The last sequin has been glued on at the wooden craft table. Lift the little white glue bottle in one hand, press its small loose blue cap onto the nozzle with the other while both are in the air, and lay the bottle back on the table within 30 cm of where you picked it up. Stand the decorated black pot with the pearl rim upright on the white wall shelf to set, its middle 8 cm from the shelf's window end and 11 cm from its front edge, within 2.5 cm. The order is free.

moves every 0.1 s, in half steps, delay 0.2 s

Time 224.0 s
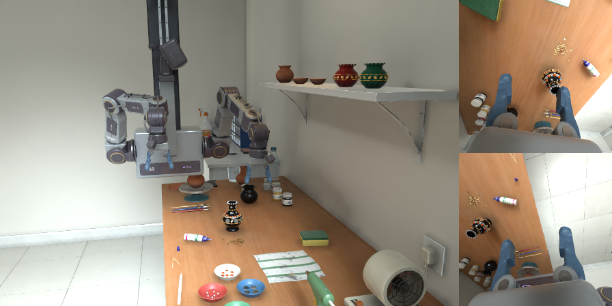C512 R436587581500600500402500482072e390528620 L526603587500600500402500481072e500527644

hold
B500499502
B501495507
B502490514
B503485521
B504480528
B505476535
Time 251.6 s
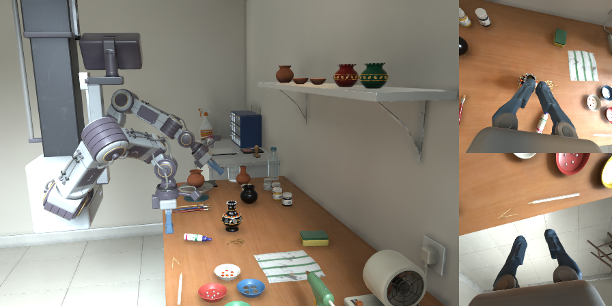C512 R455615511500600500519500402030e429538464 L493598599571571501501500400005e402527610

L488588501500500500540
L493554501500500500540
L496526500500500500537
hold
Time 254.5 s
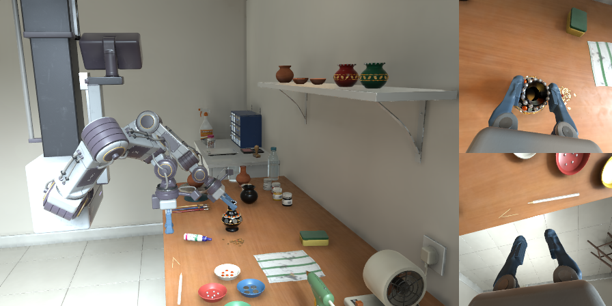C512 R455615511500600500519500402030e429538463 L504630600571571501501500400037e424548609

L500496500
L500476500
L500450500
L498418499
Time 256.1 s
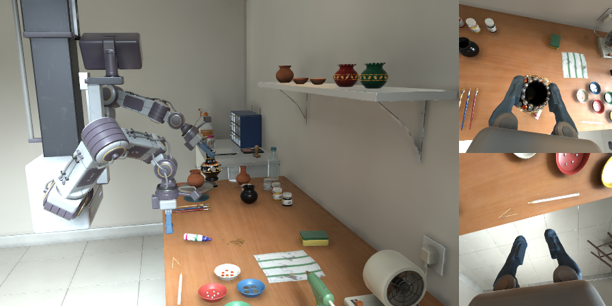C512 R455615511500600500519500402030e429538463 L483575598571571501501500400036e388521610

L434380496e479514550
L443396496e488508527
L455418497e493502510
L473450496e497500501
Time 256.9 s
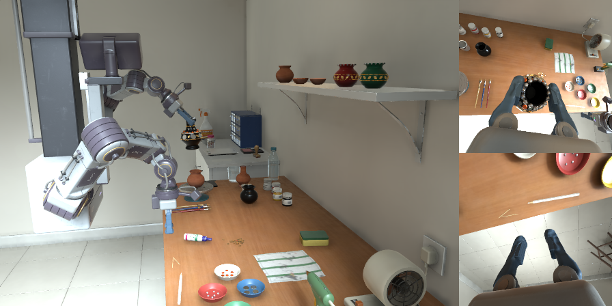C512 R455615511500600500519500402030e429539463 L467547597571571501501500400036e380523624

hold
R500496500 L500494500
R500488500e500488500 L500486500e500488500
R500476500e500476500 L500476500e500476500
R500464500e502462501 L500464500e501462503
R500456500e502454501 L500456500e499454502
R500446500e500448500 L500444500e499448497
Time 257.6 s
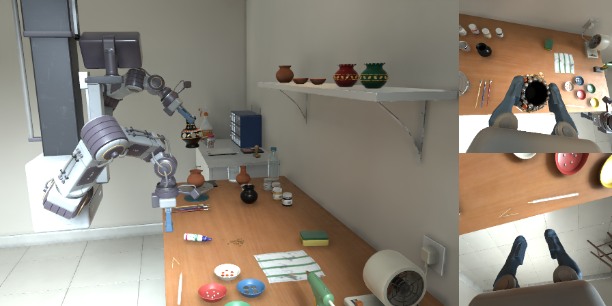C512 R455613511500600500519500402030e429537463 L467545597571571501501500400036e380522624

R500438500e496444500 L500436500e499444493
R502436501e496444500 L500436500e499444493
R502442501e497444501 L500442500e499446497
R502446501e500446500 L500446500e500448500
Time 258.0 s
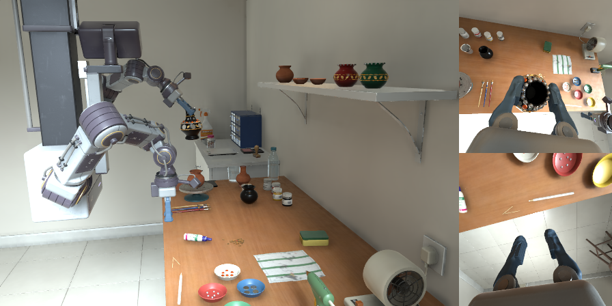C512 R454604511500600500519500402030e429528463 L467536597571571501501500400036e380513624

R500448500e500448500 L500446500e500448500
R500446500e500448500 L500446500e500448500
R500448500e500448500 L500448500e500448500
R500448500e500448500 L500446500e500448500
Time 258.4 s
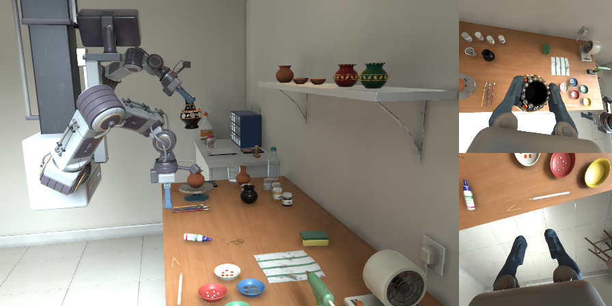C512 R455595511500600500519500402030e428519463 L467526597571571501501500400036e380504623

R500450500e500448500 L500448500e500448500
R500450500e500448500 L500448500e500448500
R500448500e500448500 L500446500e500448500
R500448500e500448500 L500448500e500448500
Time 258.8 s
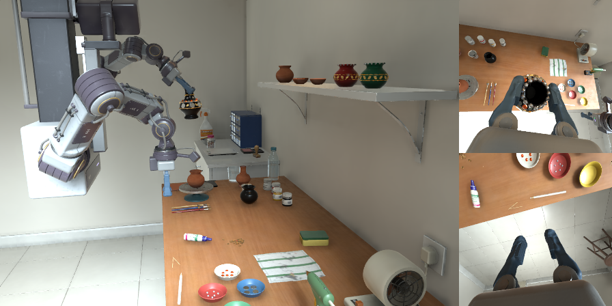C512 R455586511500600500519500402030e428510463 L467517597571571501501500400036e380495623

R500450500e500448500 L500448500e500448500
R500448500e500448500 L500448500e500448500
R500446500e500448500 L500446500e498448499
R500448500e500448500 L500448500e500448500
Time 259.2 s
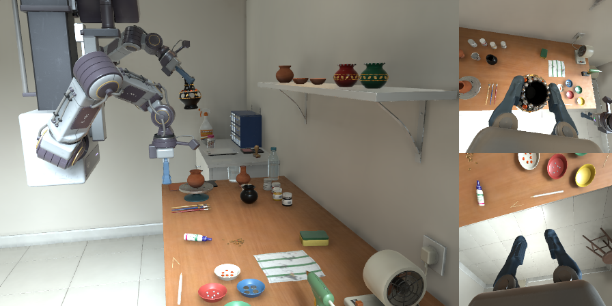C512 R455577511500600500519500402030e428501463 L467508597571571501501500400036e380487623

R500450500e500448500 L500448500e500448500
R500450500e502448501 L500448500e500448500
R500448500e500448500 L500446500e500446500
R500446500e500448500 L500446500e498446499
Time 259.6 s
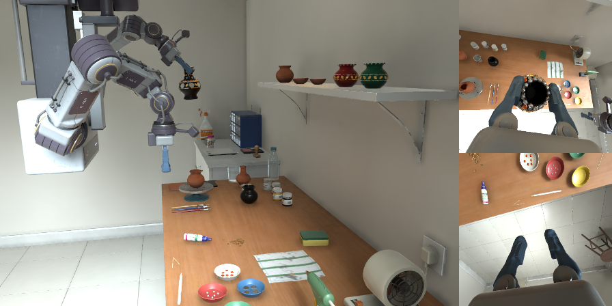C512 R455568511500600500519500402030e428492463 L467499597571571501501500400036e380478623

R500448500e500448500 L500446500e500448500
R500448500e500448500 L500448500e500448500
R502450501e502448501 L500448500e500448500
R502450501e502448501 L500450500e499448502
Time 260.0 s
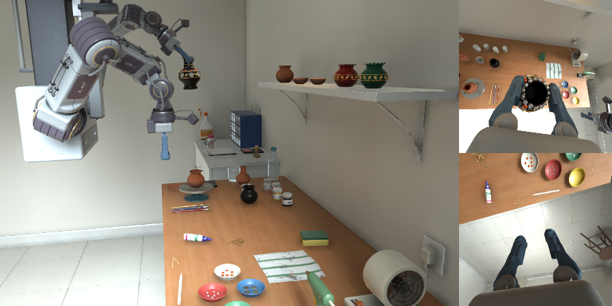C512 R455559511500600500519500402030e428483463 L467490597571571501501500400036e380469623

R500456500e504450500 L500454500e500450504
R500464500e506456501 L499462502e501454507
R500476500e504470500 L499474502e501468507
R500486500 Le501484503
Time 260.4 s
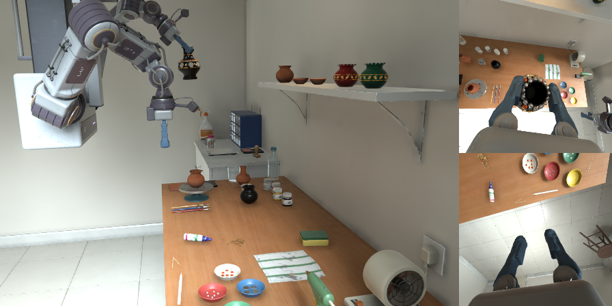C512 R455550511500600500519500402030e428475464 L467482597571571501501500400036e380460623

L500494500
hold
hold
hold
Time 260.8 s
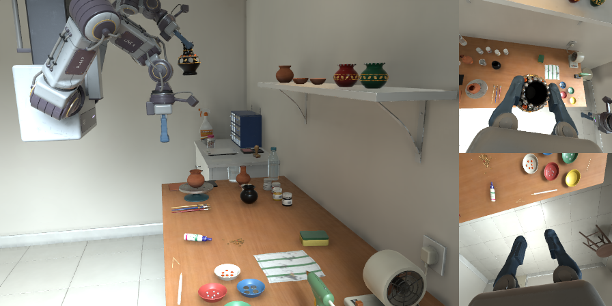C512 R455547511500600500519500402030e429471464 L467479597571571501501500400036e380456624

B501499500
B504495500
B508489500
B513481500
B517475500
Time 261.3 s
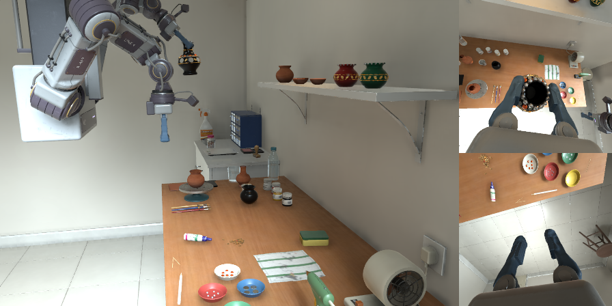C512 R455547510500600500519500402030e430471463 L467479596571571501501500400036e381456624

B522469500
B526463500
B530458500
B533453501
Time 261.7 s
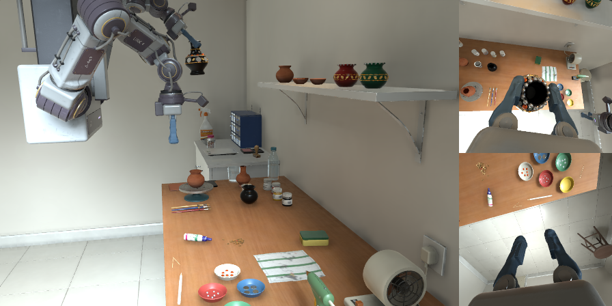C512 R463547502500600500519500402030e438471455 L476479588571571501501500400036e389456616

B535449501
B538446500
B540443500
L500498500 B542441500
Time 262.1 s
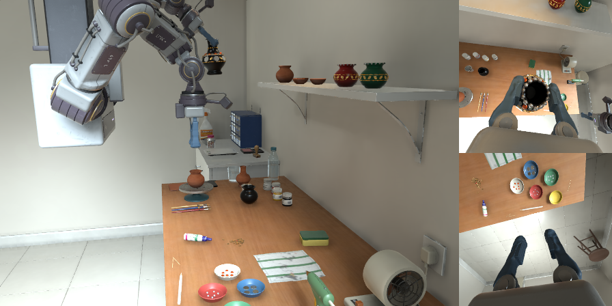C512 R480547486500600500519500402030e455471439 L492479572571571501501500400036e405456599

B543440501
B543439500
B543439500
B542440500
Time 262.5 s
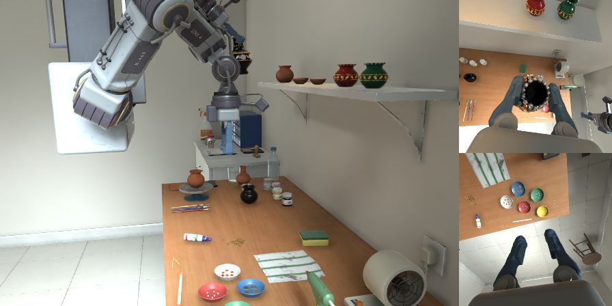C512 R502547465500600500519500402030e476471418 L514479551571571501501500400036e427456579

B541441501
B540443501
B538446500
B535451500
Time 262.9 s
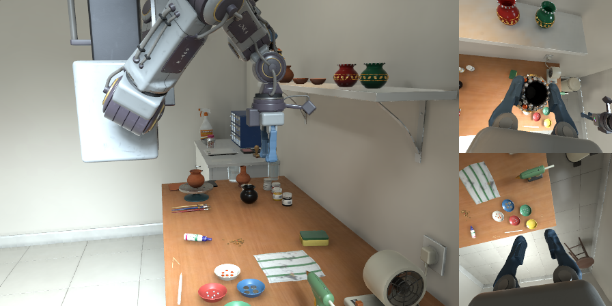C512 R524547444500600500519500402030e498471397 L536479530571571501501500400036e449456557

B532455500
B529459501
B525464500
B521470500
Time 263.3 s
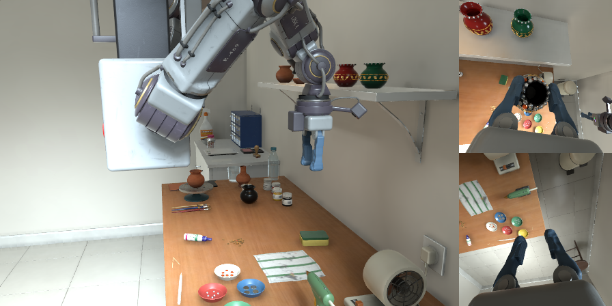C512 R542547426500600500519500402030e517471379 L554479512571571501501500400036e467456539

B516477500
B512483500
B507490500
hold
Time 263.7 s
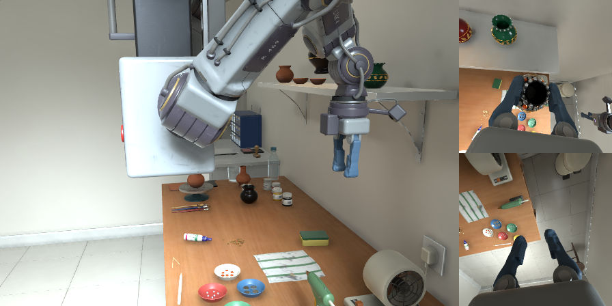C512 R554547415500600500519500402030e528471368 L566479501571571501501500400036e479456528

hold
hold
hold
L504500500
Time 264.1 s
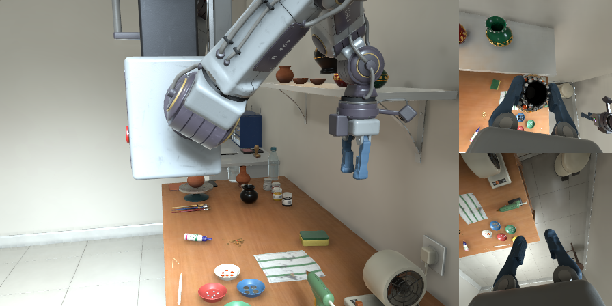C512 R556547413500600500519500402030e530471365 L568479499571571501501500400036e481456526

L528500502e528504495
L556502502e552506487
L590504501
L612506501
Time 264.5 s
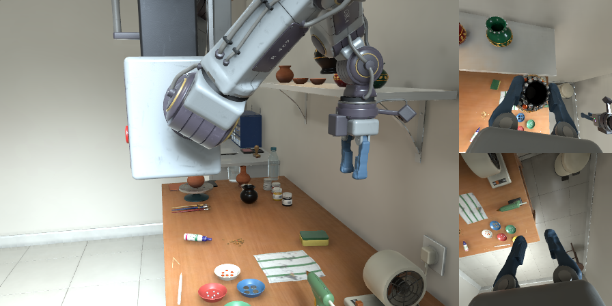C512 R556547413500600500519500402030e530471366 L569479499571571501501500400036e482456526

L624508502
L628506504
L630508504
L625510505
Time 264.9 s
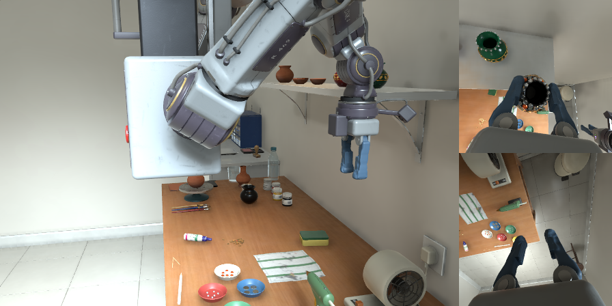C512 R556547413500600500519500402030e530471366 L586480499570572501501500400036e496458519

L600526502
L570540501
L539544500
L519540502
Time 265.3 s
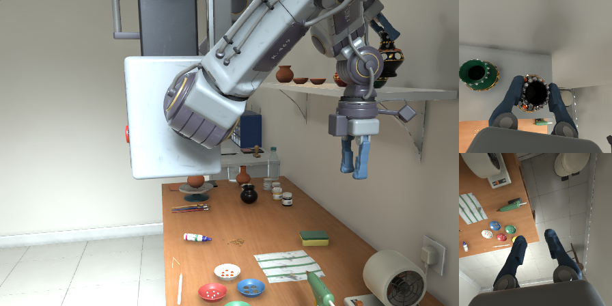C512 R556547413500600500519500402030e530471366 L607482500570572501501499400036e513466505

L506528501
L500518500
hold
hold
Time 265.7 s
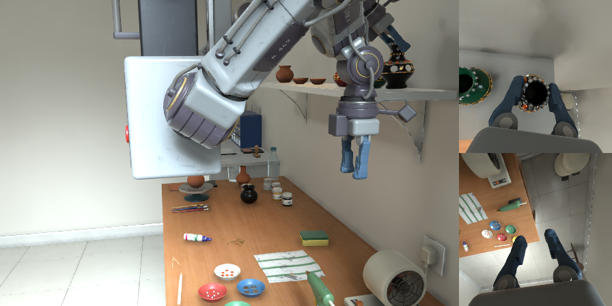C512 R556547413500600500519500402030e530471366 L612489501571571501502500400036e516469506

hold
L500506500499500502536
L500504500
L500502500
L498498499
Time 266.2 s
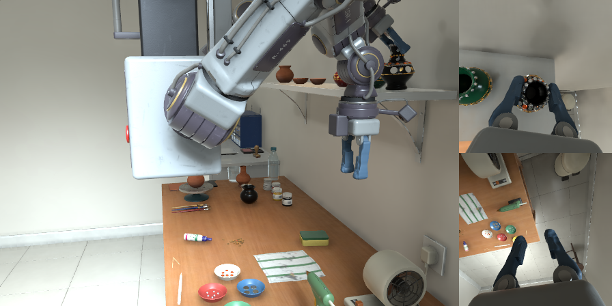C512 R556547413500600500519500402030e531471366 L612490500571570501501500400036e516469506

L496492500
L487486499
L470470499
L450454499
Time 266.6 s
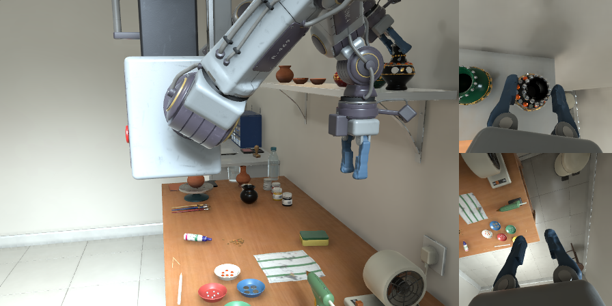C512 R556547413500600500519500402030e530471366 L612490500571571501501500400058e516469506

L427444495
L411446488
L397456479
L393470473
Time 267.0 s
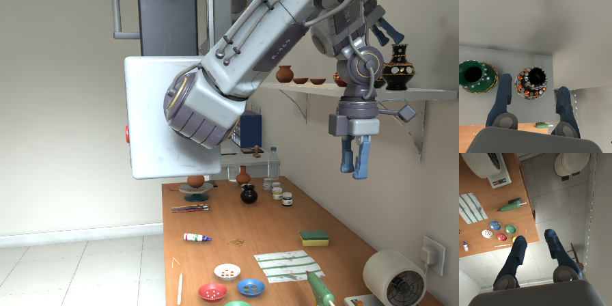C512 R556547413500600500519500402030e530471365 L605483500571571501501500400072e510464508

L402480473
L422488478
L451494486
hold
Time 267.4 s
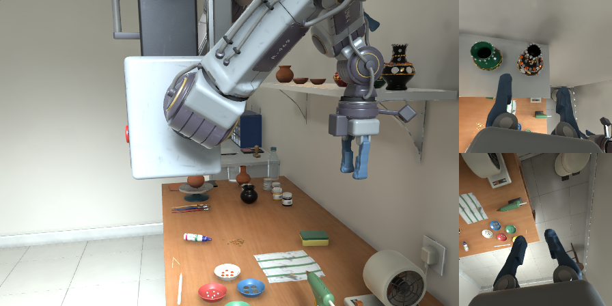C512 R556547413500600500519500402030e530471365 L587477496571570501501500400072e496457515

hold
hold
hold
hold
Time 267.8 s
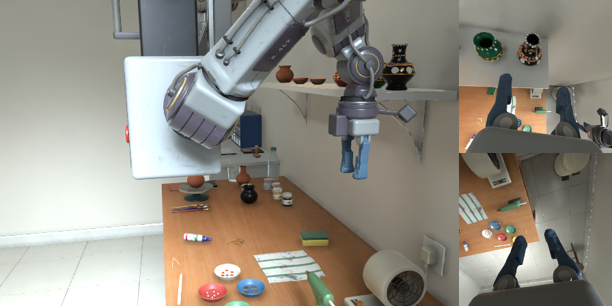C512 R556547413500600500519500402030e530471365 L581476494571571501501500400072e492455516

hold
hold
hold
hold
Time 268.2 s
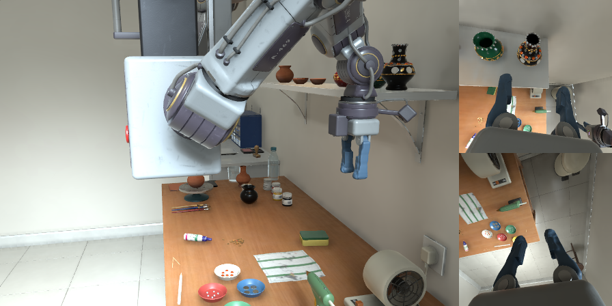C512 R556547413500600500519500402030e530471366 L581476494571571501501500400072e492455516

hold
hold
hold
hold
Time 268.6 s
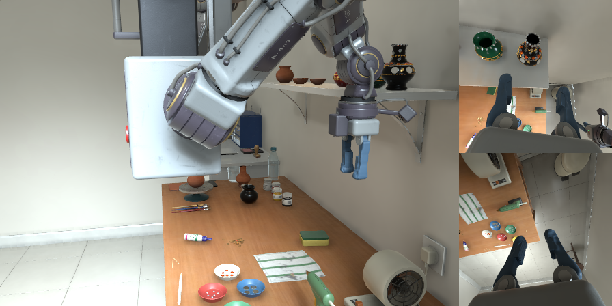C512 R556547413500600500519500402030e530471366 L581476494571571501501500400072e492455516

done
